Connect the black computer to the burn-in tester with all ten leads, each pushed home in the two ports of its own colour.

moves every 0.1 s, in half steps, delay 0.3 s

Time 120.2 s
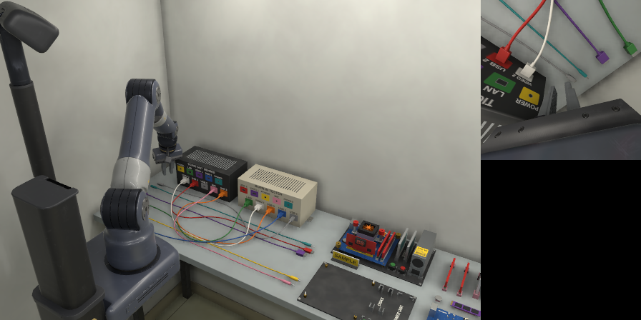C528 R421737663487597522413500450019e424623587

R481506507500464500500
R481508507500466500500
R484512506500466500500
R487514506502464501500
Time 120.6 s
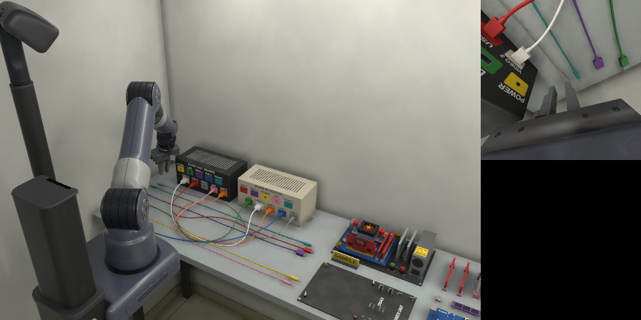C528 R417738665482597519427500431019e424626589

R491512503502472501500
hold
hold
hold
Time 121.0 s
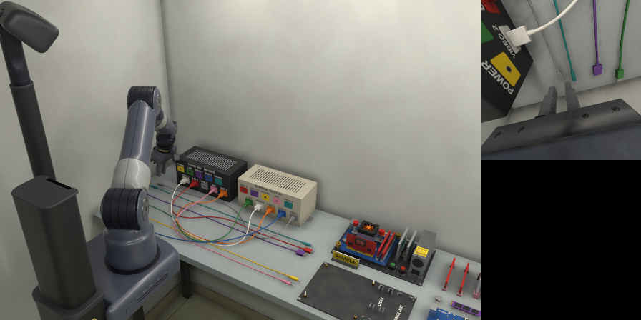C528 R413742667478597514448500415019e423630592

hold
R501508498492502487500
R502516497485504476500
R501520498483506472500
R502518497483506472500
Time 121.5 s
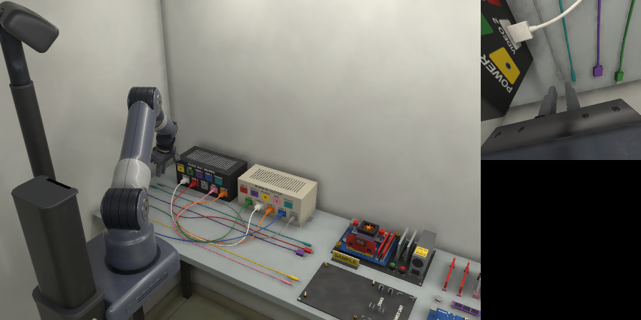C528 R413742667478597513450500413019e423631593

R502518497481506471500
R502518497484506473500
R502524497489504483500
R502526497
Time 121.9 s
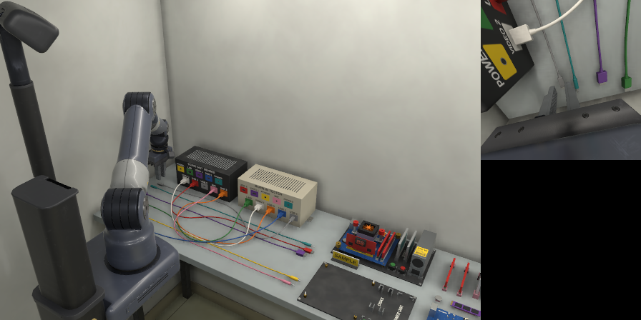C528 R413747667500600500446500416019e415640598

R501524498
R499516497
R495508492500508500500
R493502488502516501500
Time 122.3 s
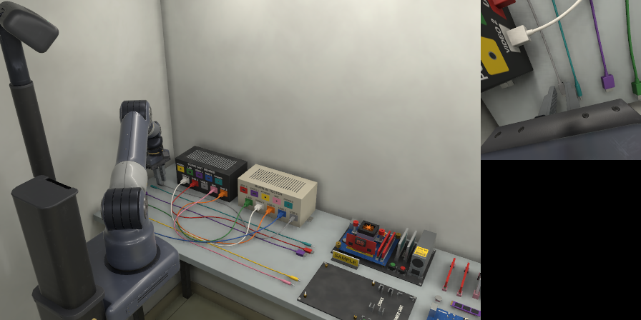C528 R413752666510599493444499417019e413646601

R493500486509518508500
R494498487515516517500
R497498491521510523500
R499496494523502527500
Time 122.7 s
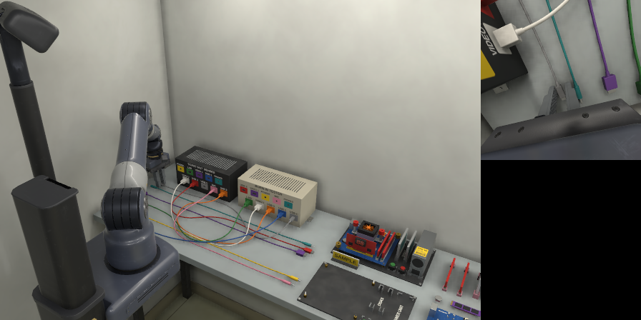C528 R412754665509599493438500421019e413645600

R499496497525500528500
R499496497523500527500
R501498498515500517500
R501502498
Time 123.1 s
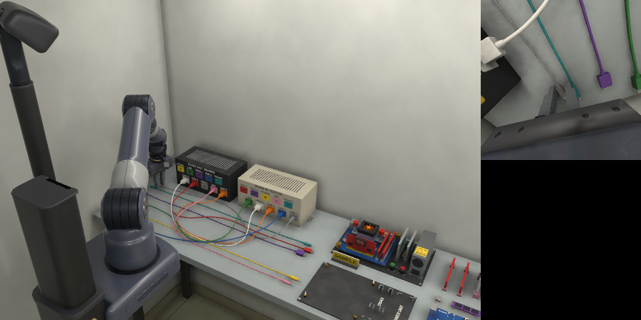C528 R412754664490599508434500425019e419637597

hold
hold
R499500497500500500481
hold
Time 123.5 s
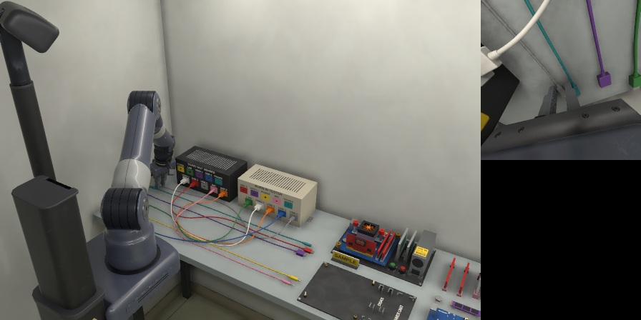C528 R412754664480597517434500425019e422636596

hold
hold
hold
hold
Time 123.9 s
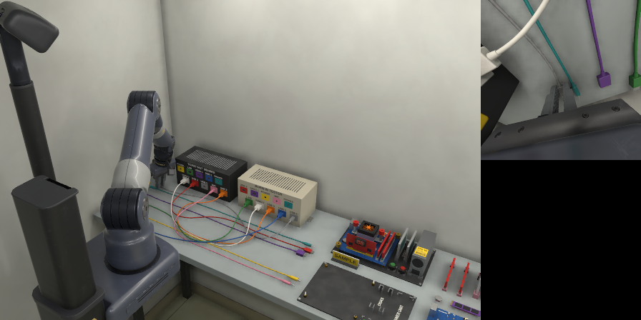C528 R412754664481597517433500425011e422636596

R501488498
R501472498500502500500
R505456496500516500500
R510446492500530500500
R519448486500536500500
R528454483500538500500
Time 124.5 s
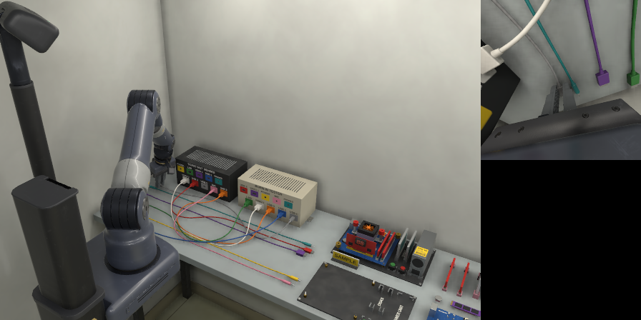C528 R412751664481597518432500427011e422632594

R538466479500538500500
R544476474498536499500
R547486471498536499500
R547494471500536500500
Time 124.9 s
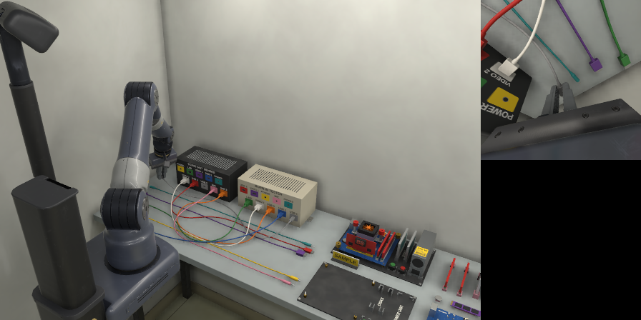C528 R416740661486597522415500448011e423623587

R550498471500536500500
R550498471500538500500
R550498471501538498500
R549498472501536498500
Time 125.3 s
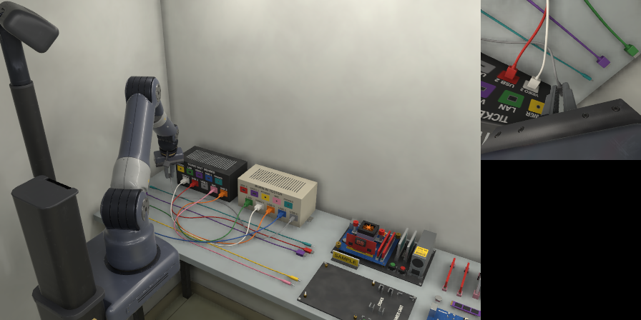C528 R427738655493597525404500474011e426619583

R550498471500536500500
R549498470500538500500
R549498470500538500500
R549500472500536500500
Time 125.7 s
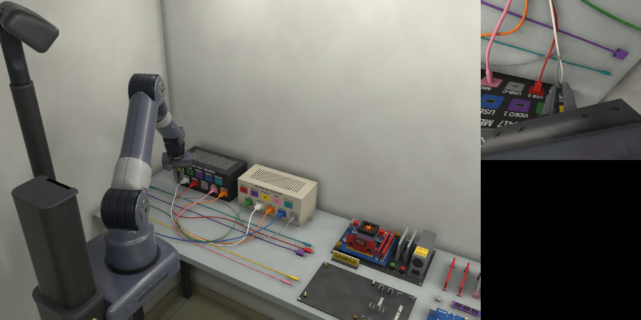C528 R438738650500597526400500502011e430616580

R551504473498536499500
R546510477498536499500
R537524488500538500500
R527534499501534498500
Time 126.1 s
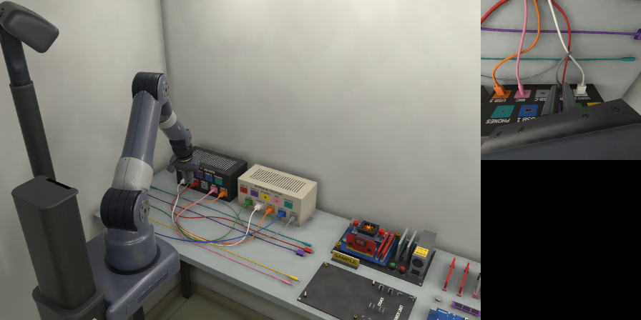C528 R447738645507597525404500527011e433615578

R517530504501520498500
R507520504500508500500
hold
R501500498
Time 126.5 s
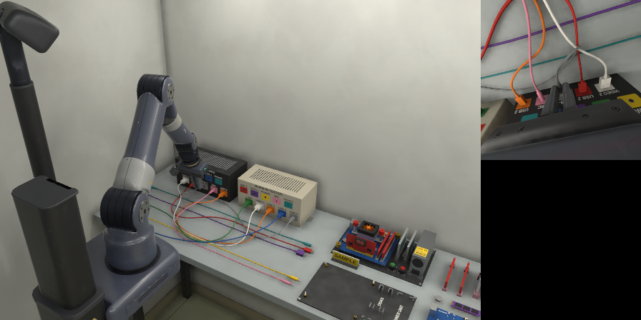C528 R455743642513597522414500552011e436618581

hold
hold
hold
hold
R502498501
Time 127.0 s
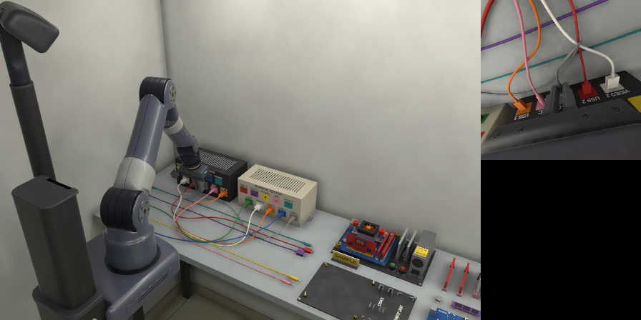C528 R456746643514597521416500555011e436620582

R504498505
R507498507
R509500508
R510500511
R510500514
R512500515503498499500
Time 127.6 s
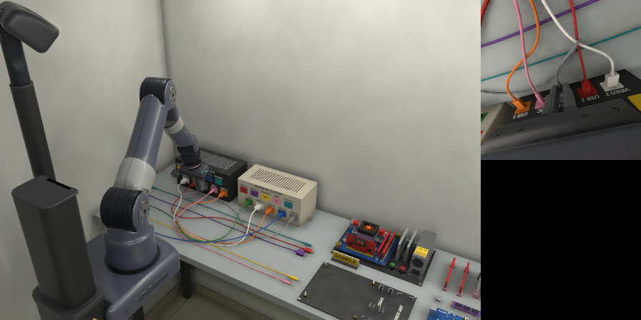C528 R457746644514597521416500555011e437621583

R512500515
hold
hold
R508500510
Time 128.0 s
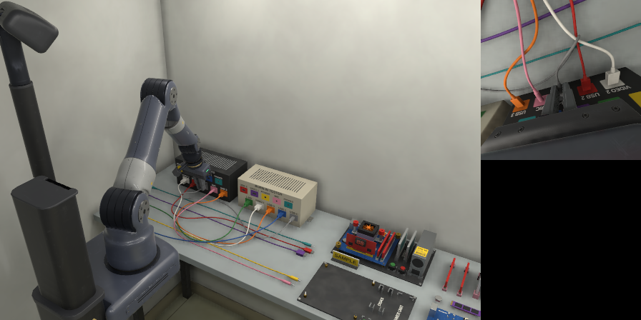C528 R458746645513597520416500554011e437622584

R503500502
R501500498
R499500494
hold
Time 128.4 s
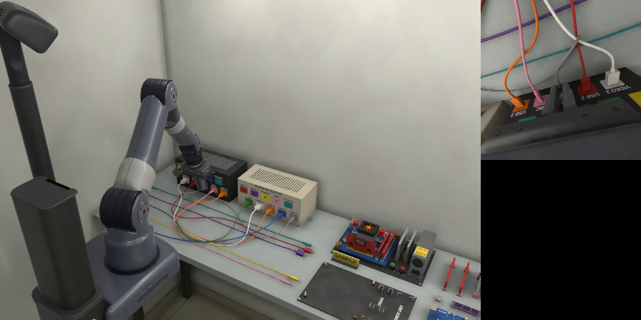C528 R458746645513597521416500554011e437621583

hold
R499498494500500500510
R499498494500500500509
R499498497
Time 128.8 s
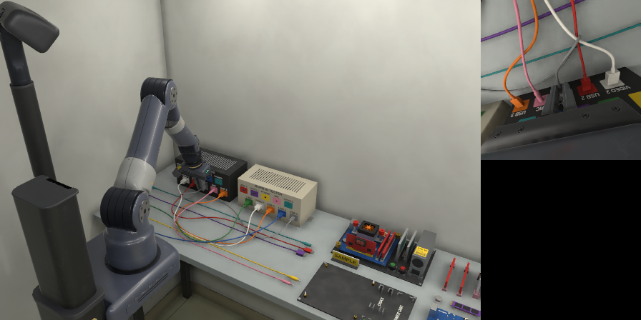C528 R458746645514596522416500554011e437621583

hold
R499496497
R496484495
R493470493500498500500
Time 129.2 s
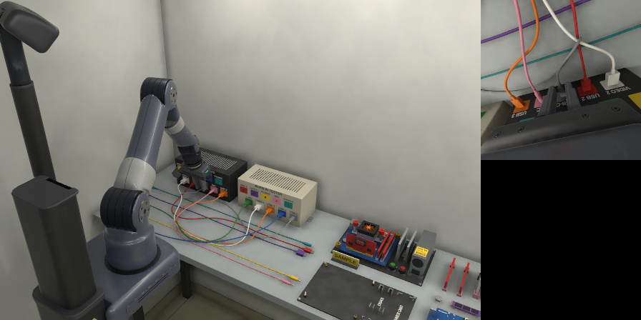C528 R458746645514597522416500554020e437621583

R484464492500484500500
R473466494500470500500
R463474502500464500500
R457484510500462500496
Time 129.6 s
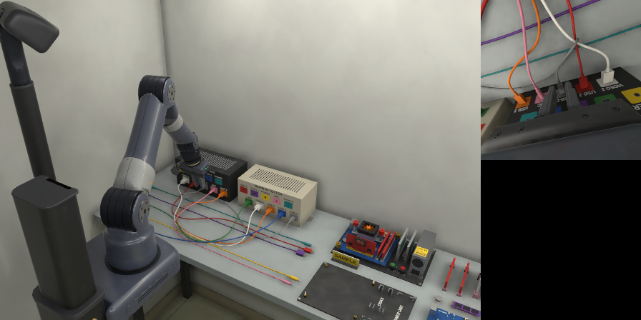C528 R456742644514596522415500552020e436619581

R455494514500464500500
R454498515500464500500
R454498515500462500500
R456498516499462502500
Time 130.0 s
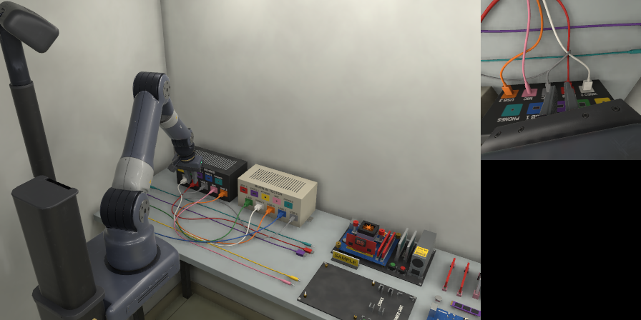C528 R448737645507596525404500527016e433615578

R455498518499462502500
R454500515500464500500
R454498515502464501500
R454498515502464501500
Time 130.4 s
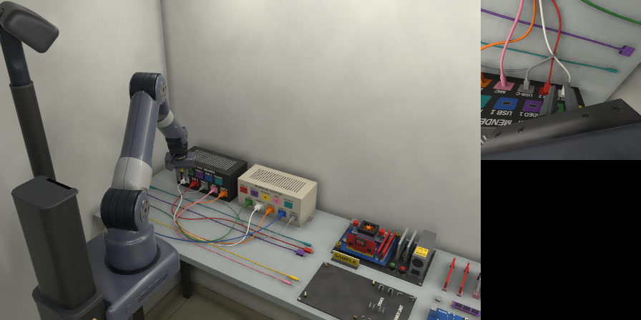C528 R437737650499597525400500495016e429616580

R456498516500462500500
R456498516500462500500
R457500515500464500500
R454500515500462500500
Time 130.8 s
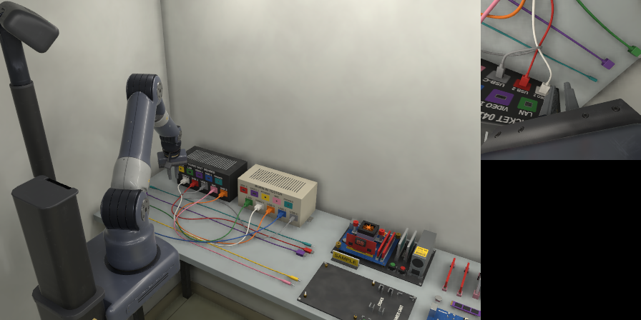C528 R426737654492597524405500468016e426618582

R454500515502462501500
R457504515502464501500
R457506518500464500500
R460510517500462500500
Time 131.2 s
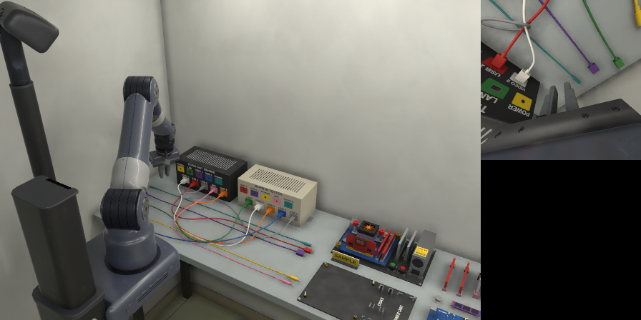C528 R417737657486597521417500445016e423620584

R465516513500462500500
R475518510500466500500
R490512505502480501500
hold
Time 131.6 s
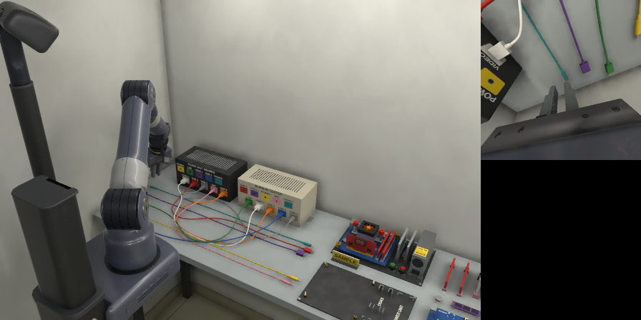C528 R408740661481597517436500424016e420624588

R501498498
hold
hold
hold
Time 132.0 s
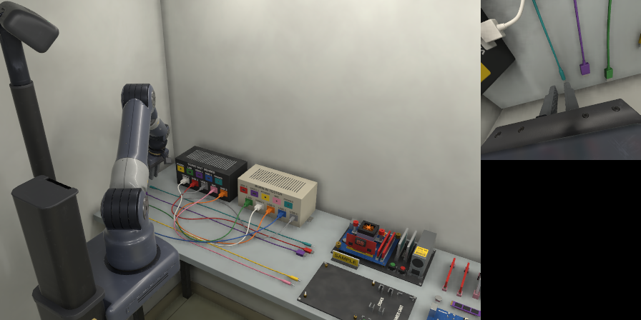C528 R406742662479597514446500416016e419628591

R498522492499498502500
R494544487499494502500
R497544491
R499530497
R501522498
R499518497
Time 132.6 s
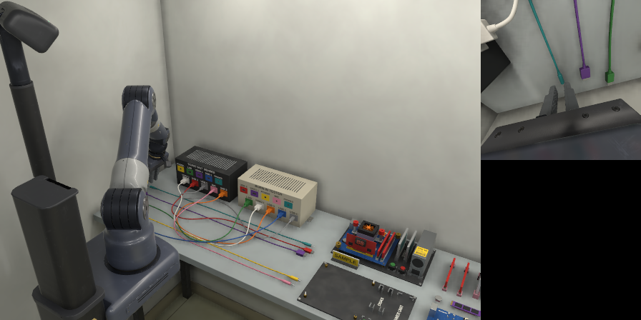C528 R405747661478597513447499415016e419631593

R499514497
R501510498
R501504498
hold
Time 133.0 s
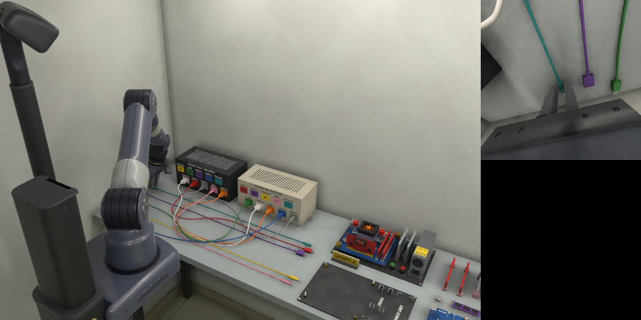C528 R405753661478597513448499415016e419634595

R501500498500500500484
hold
hold
hold
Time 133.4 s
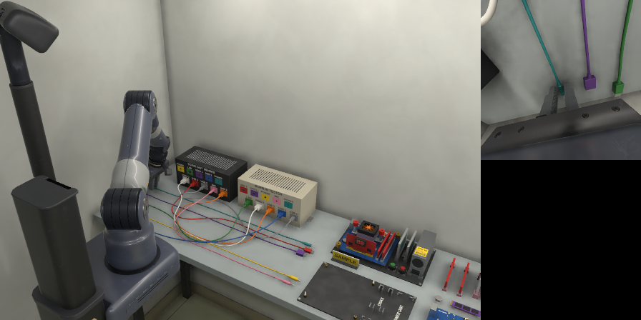C528 R405754661478597513448500415016e419635595

hold
hold
R499488494
R499470494500502500500
R501448498500516500500
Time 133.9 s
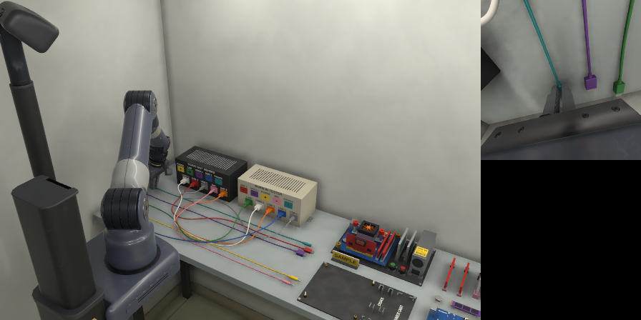C528 R405754661478597514448500415008e419635596

R504436498500532500500
R512430493500538500500
R522432485500538500500
R538444479498536499500
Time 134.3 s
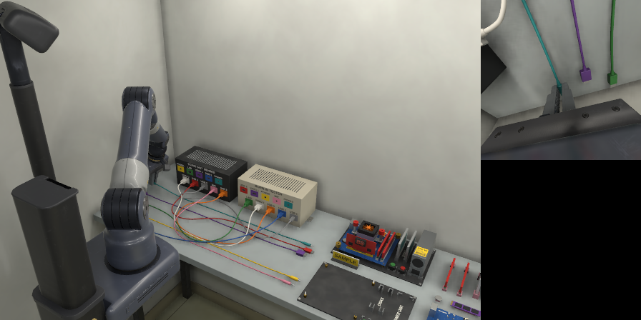C528 R405747661479597515441500420008e419631593

R551458473498538499500
R560476467500538500500
R563488465500536500500
R565496466500538500500
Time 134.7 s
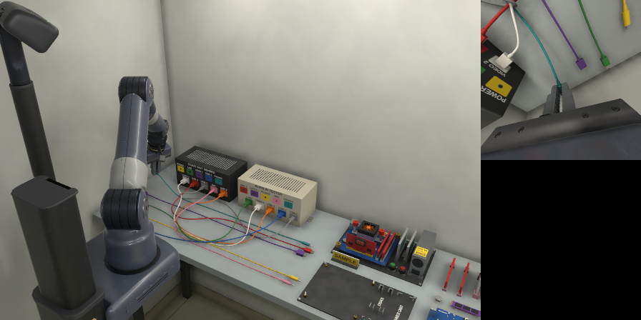C528 R411734658484597520420500440008e420620585

R566498464500538500500
R566498464500536500500
R567498463498538499500
R566500464499538497500
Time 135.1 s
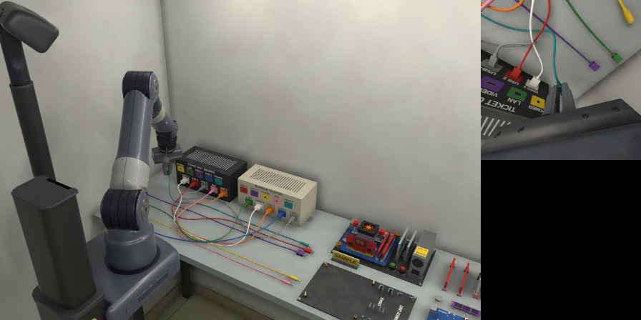C528 R427732650491597524405499469008e426613578

R565500466501538498500
R568498466500538500500
R566498464500538500500
R565498466500536500500
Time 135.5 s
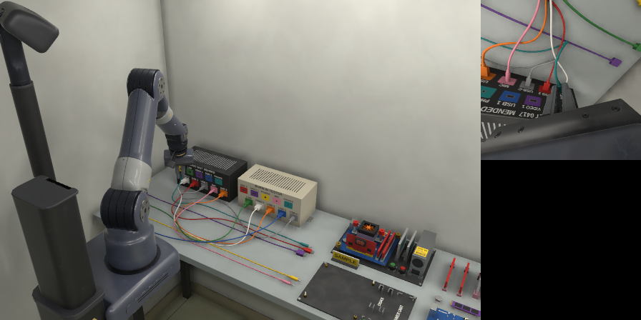C528 R440732644498597526400500494008e430611574

R565498466498536499500
R565500466498538499500
R565500466501538498500
R557504475501538498500
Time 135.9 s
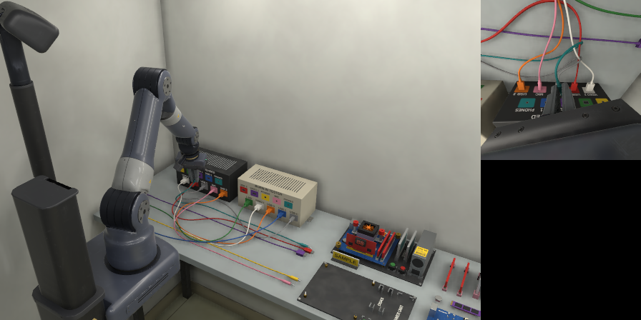C528 R456731636506597525403500526008e437609570

R546510487500534500500
R529512500500520500500
R514512504498508499500
R505506503
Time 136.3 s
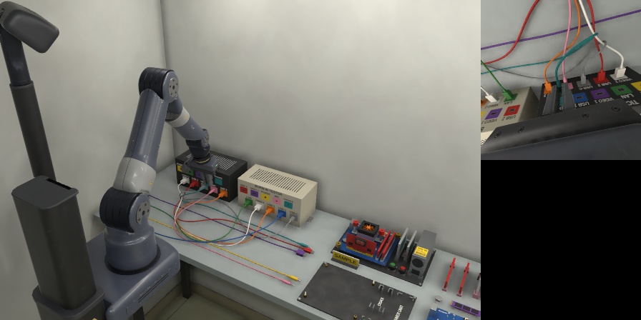C528 R467732631512597523413500549008e440609569

hold
hold
hold
hold
